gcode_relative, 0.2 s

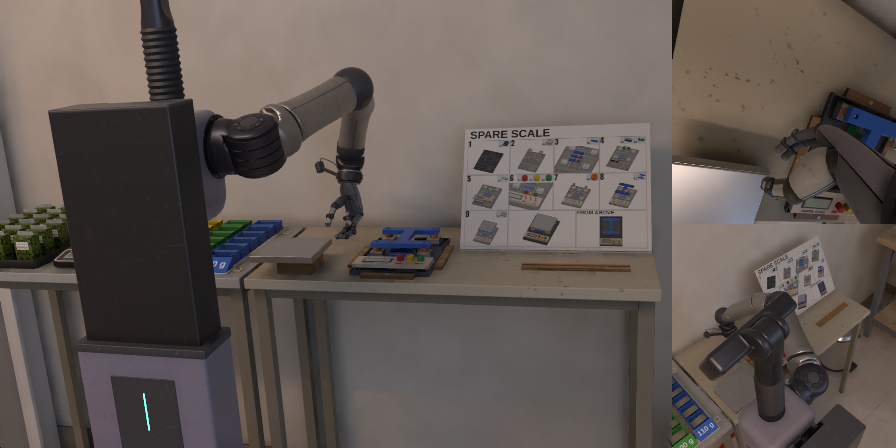R 466 -165 68, -73 35 -58, 41 -44 -80, 32, tips 12 17 104, 20 62 105, 6 62 105, -8 33 55. Base. Camera -1246 -754 550, 92 31 -25, 30 -95 -8

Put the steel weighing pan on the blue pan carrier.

G91 G1 X-3.3 Y17.9 Z-1.0 A5.2 B3.5 C5.2 S32.2
